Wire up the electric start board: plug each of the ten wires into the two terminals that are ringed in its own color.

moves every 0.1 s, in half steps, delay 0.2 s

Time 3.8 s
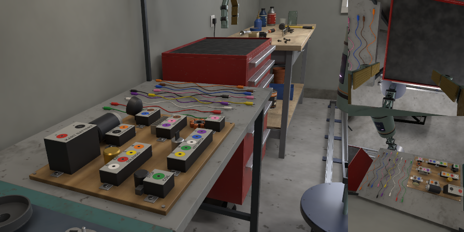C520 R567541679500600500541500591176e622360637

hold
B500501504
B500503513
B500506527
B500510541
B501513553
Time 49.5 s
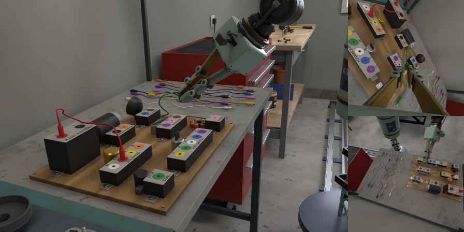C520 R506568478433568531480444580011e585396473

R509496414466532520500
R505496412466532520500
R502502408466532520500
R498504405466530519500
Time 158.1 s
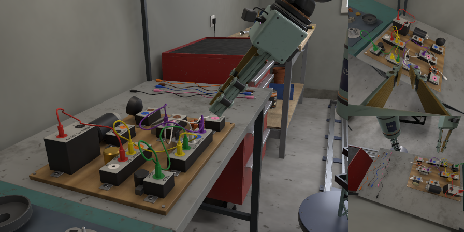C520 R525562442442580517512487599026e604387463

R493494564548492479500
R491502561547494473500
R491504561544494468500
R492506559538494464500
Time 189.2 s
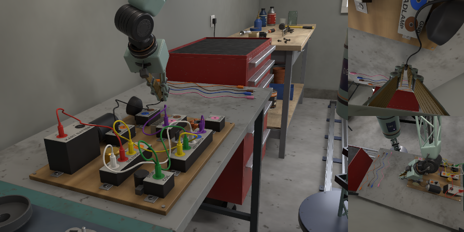C520 R483585541516582556404499529011e543428515

R465436392456504515500
R459438391452504517500
R455442391448504517500
R453446392446504518500
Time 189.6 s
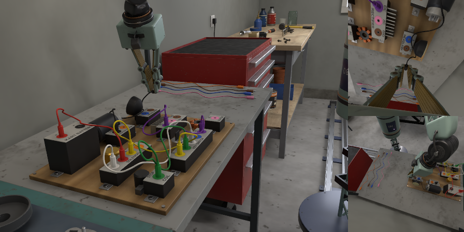C520 R476571519508594533405497532011e551412515

R451450396446504518500
R450454400446504518500
R450456404448504519500
R453462411450504519500
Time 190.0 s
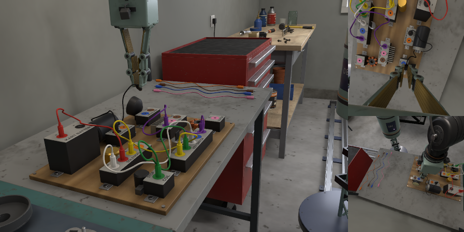C520 R467560497496600501407496535011e557401520

R455466415452502517500
R454470421454502517500
R450474420456502515500
R448478420458504516500
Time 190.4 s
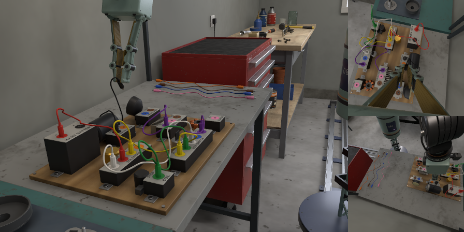C520 R458552479485594471408497538011e559397524

R442484417460504516500
R438490417460504518500
R438508419460502518500
R447536432460502518500
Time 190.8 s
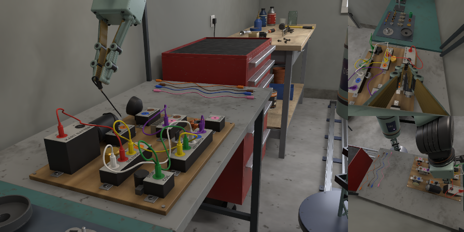C520 R447548463476583449409499541011e556401526

R461554450464502518500
R477556471472502515500
R490544485483500510500
R495532489
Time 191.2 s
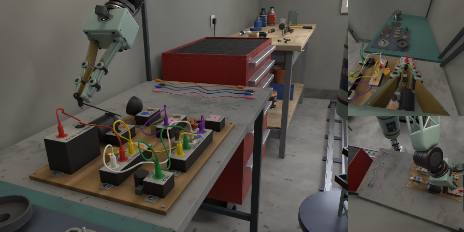C520 R439559452469568434410500543011e547415525

R497522492
R499512494
R500504496498500502500
hold
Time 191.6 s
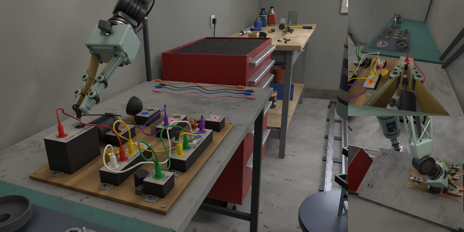C520 R438564451467564431410500543011e543422525

hold
hold
hold
hold
R490508497
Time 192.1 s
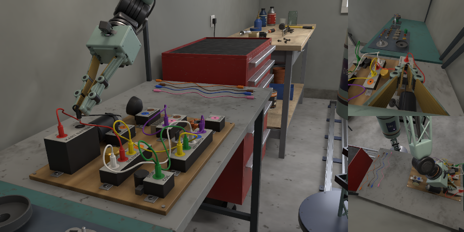C520 R438565451466564431410499543011e543422525

R482514498
R484518496
R494514497
R508508503
R515506510
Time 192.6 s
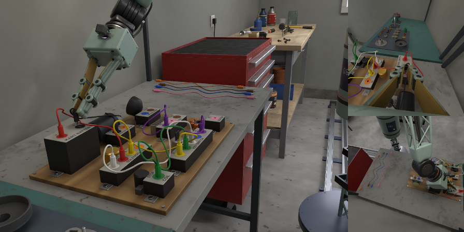C520 R436567451467564431410500543011e542426526

R520502516
R522502518
R522502518
R520502516
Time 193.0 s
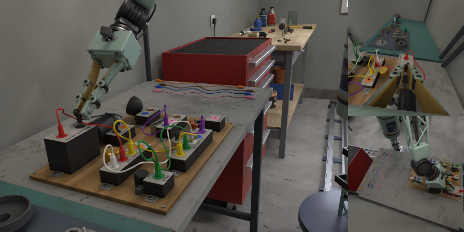C520 R438568453466563430410499544011e542425526

hold
R502502502
R494502495
R489502491
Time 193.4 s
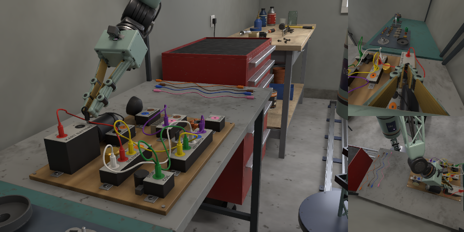C520 R442568456466563430410499543011e543422528

R487502489
R485502488
R487502489
R487502491
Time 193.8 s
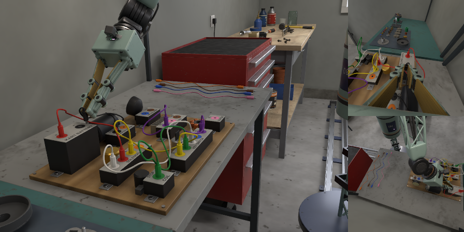C520 R440568454467563430410500543011e542423528

R489500491
R491500491
R493494489
R495488489
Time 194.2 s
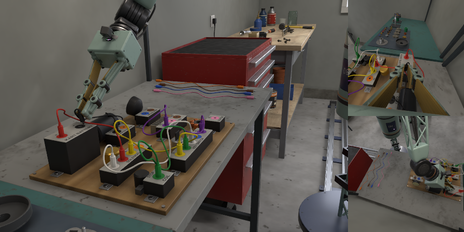C520 R438568453467564430410500543011e542425527

R499482488
R503480488
R501484490
hold
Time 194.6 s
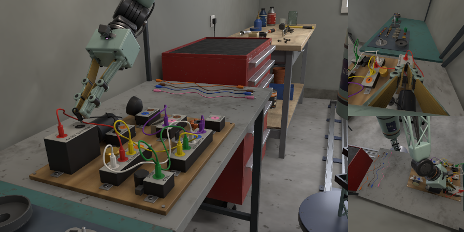C520 R437567452466564431410500543011e542424526

R497496492
hold
hold
hold
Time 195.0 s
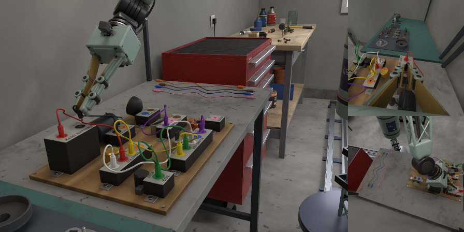C520 R438565451467564431410500544011e543423525

R495496491496488504500
R493496491491474507500
R489496493487464509500
R489496493483462508500
R491496491485474506500
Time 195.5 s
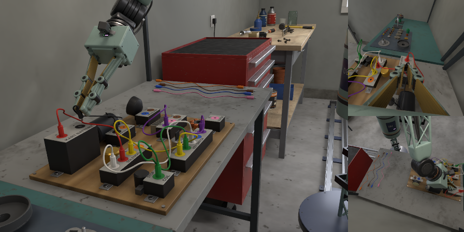C520 R438565451471564429407498537011e541425527

hold
hold
hold
R493494487
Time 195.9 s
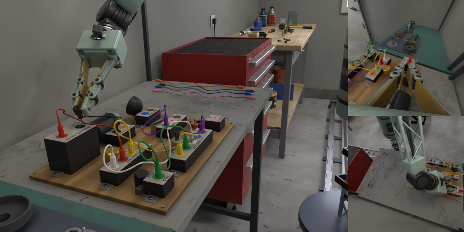C520 R437566452483559421402498519011e536435532

hold
hold
R498498484
R500504478
R500508480
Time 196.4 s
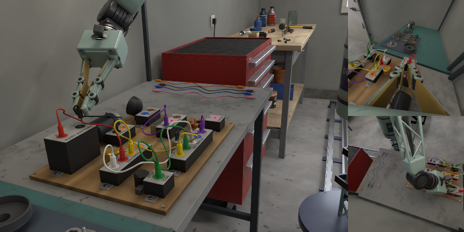C520 R437565452483559421402498520011e537435532

R496508483
R496506485
R496506485
hold
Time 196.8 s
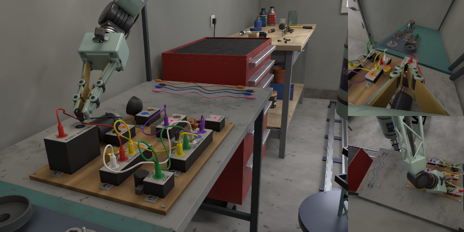C520 R438567451482559421402498520011e536436531

hold
hold
R495492487
R495486489
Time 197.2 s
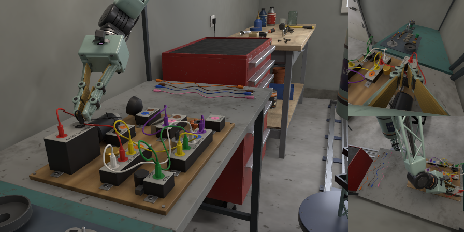C520 R438568450482558421402498520011e536437531

R491486493492498503500
R486490497487498505500
R486500495485498506500
R491502489489500505500
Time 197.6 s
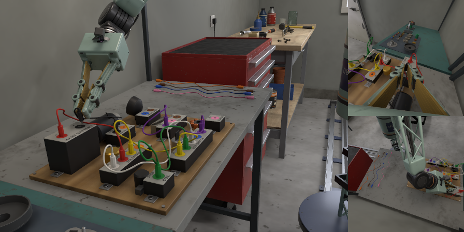C520 R437567451483558420402498520011e536436531

R494502485
R494502483
R494504485
R493506487
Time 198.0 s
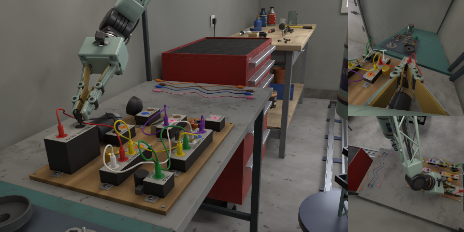C520 R436568451482554418402497520011e535439533

R493510487
R493516487
R493520487
R493524487
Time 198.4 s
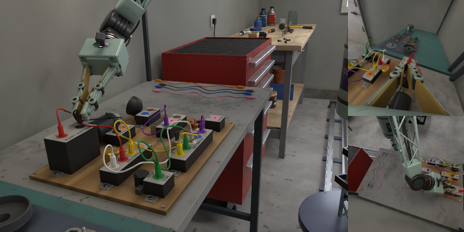C520 R436569451482553417402497520011e534441533

R494528485
R494532485
hold
R496530485
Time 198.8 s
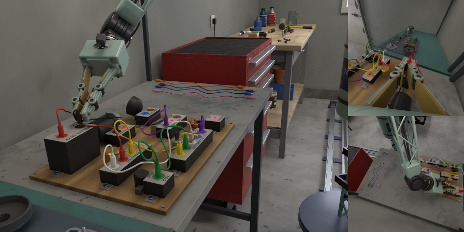C520 R436569451482551416402497520011e534442533

R496524485
R496516485
hold
R496516485
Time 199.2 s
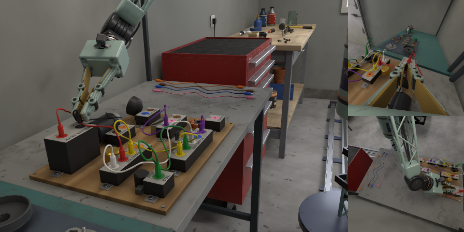C520 R436569451481552416402497520011e534442534

hold
hold
R495506487
R493498487
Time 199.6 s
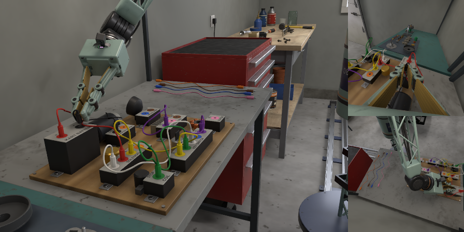C520 R436569451481552417402497520011e534441533

R493492487498498502500
R493488487494498503500
R493486487485500506500
R493488487481500506500
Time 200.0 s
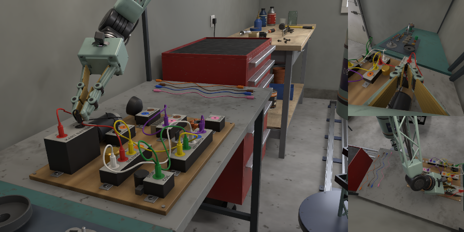C520 R436568451482554418402498520011e535440533

R494494485483500506500
R494496485487498505500
hold
hold
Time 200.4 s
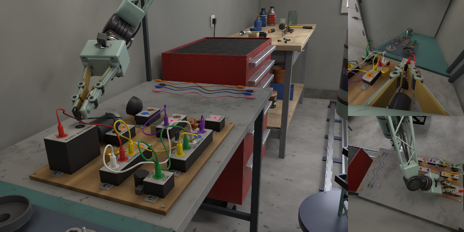C520 R436568452481548414402497521011e534442535

hold
hold
hold
R495484489
R500474498
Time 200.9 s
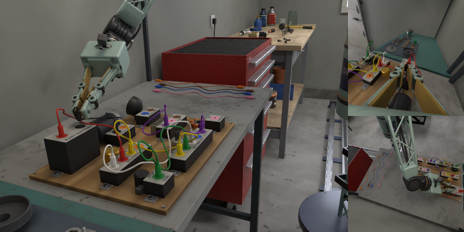C520 R436568452481547414402498520011e533443535

R512464519
R524462543502500500500
R539464570517504492500
R551468592534506483500
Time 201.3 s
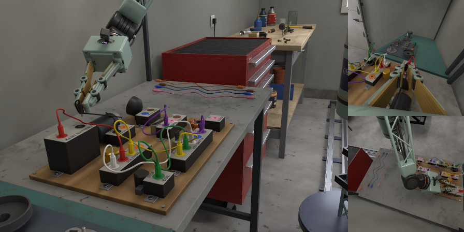C520 R438563455480546413402496521011e535439537

R558474597545508479500
R559484593549508475500
R557490585549508473500
R554492580549510475500
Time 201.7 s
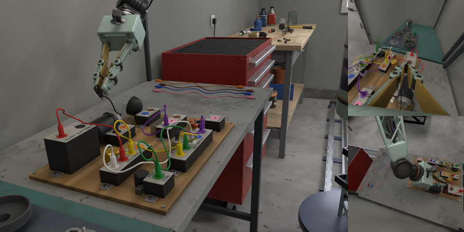C520 R448557473480564426404501527011e543418542

R552496578549510477500
R554498576549510477500
R554502576549510477500
R554504576546510479500
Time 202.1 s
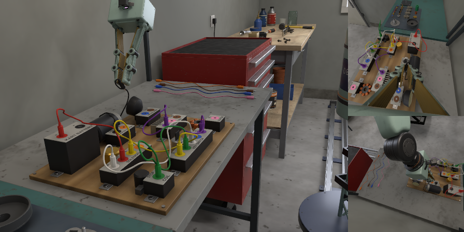C520 R460556490487586450407506536011e553401541

R547502569538508482500
R538504556530504485500
R528504539521502490500
R520502524515502494500
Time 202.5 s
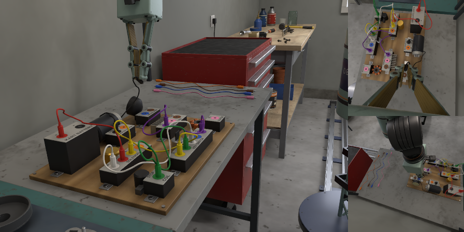C520 R470557504496597475410507544011e559394537

R511500513509502495500
R505500507
R502502504502500498500
hold
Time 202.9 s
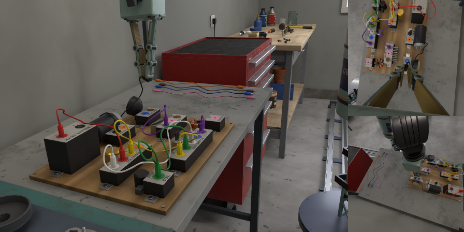C520 R474557509500599483411507546011e560393536

R500500500
hold
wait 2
R497500510504496500500
R490502521510490501500
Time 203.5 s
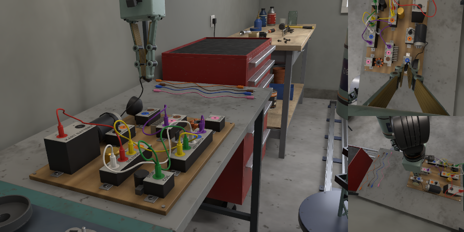C520 R474557509500599484411507546011e559393536

R482504538520480504500
R476506552527472507500
R474506558533466508500
R474508558535462508500
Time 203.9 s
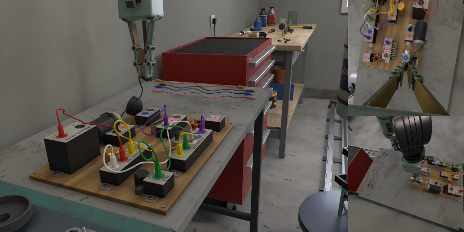C520 R472558513500599490408504539011e559394535

R474512556535460510500
R478514554533458510500
R480516552531456509500
R479520550529456507500
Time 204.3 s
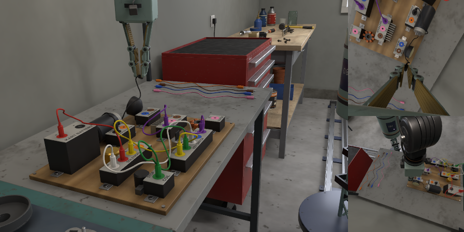C520 R467559525495599510401494513011e558397532

R481526548525454507500
R481530546523454507500
R485538545521452506500
R486546539520452504500
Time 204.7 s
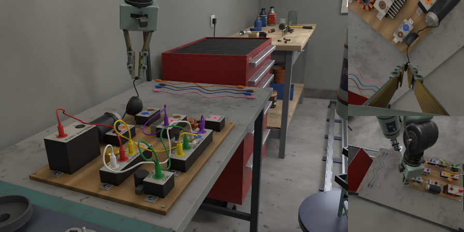C520 R462563536485596525403490480011e556398530

R491560531518452502500
R493566525516452502500
R494572521514450501500
R496576518512452499500
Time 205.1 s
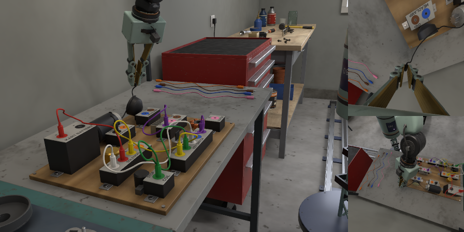C520 R459573544474591531415493447011e553403531

R499572510506468499500
R502560504
R500542502500496500500
R500528502
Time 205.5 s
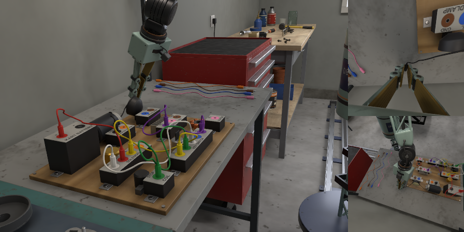C520 R458588548465589529435499424011e548411533

R500514500
R500506500500500500514
R500502500
hold
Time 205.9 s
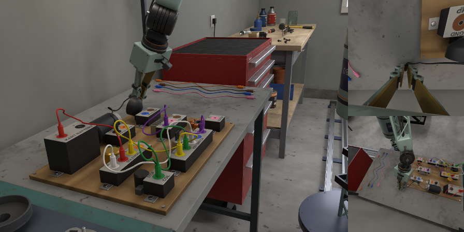C520 R458594549464589528437499422011e545416534

hold
hold
hold
R502496496510506503496
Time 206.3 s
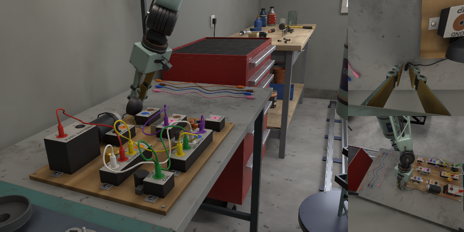C520 R458594549464589528437499422026e545416533

R505492492523510507500
R508490485533512514500
R507490487536512522500
R509490489535508530500
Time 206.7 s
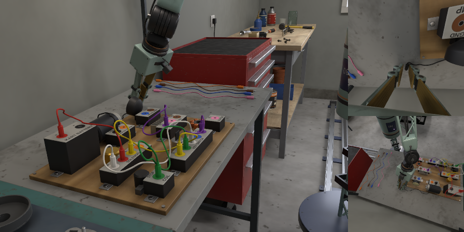C520 R459593548463585538434504425021e545417529

R507492491530504535500
R504504496524498539500
R498514500516496536500
R496518502510496523500
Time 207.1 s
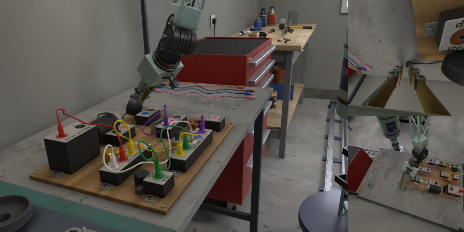C520 R460591546450567555429505430021e545424513

R496514502
R498508504
R498504502502500500478
hold
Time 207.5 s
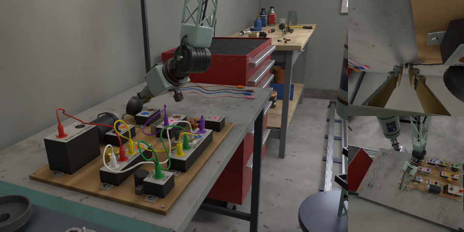C520 R460595546440556558430499428021e543434508

hold
hold
hold
hold
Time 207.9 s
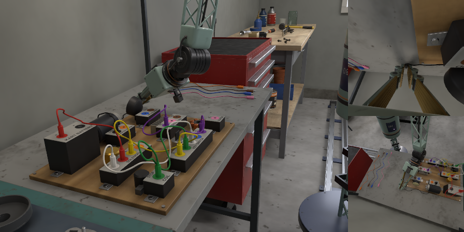C520 R460595547440556558430500428012e542435508

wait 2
R500488500
R498474496498502502500
R490456479491510505500
R478442459483520508500
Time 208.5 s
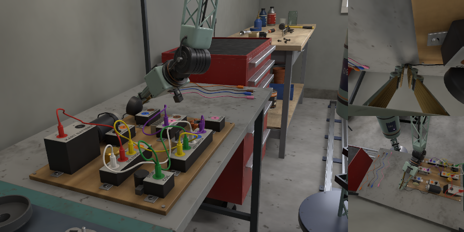C520 R460594547440555558430500428011e542434508

R466436440475528511500
R459438427470534517500
R458446425468536519500
R457450427468534521500
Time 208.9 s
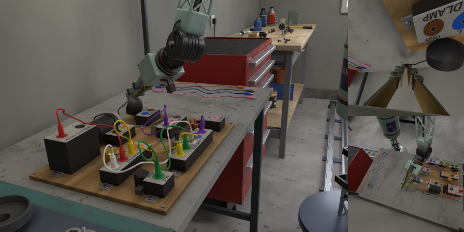C520 R456583539444558559422488438011e547426505

R461454430468532521500
R463458432466532520500
R465462432466534519500
R467464434466534519500
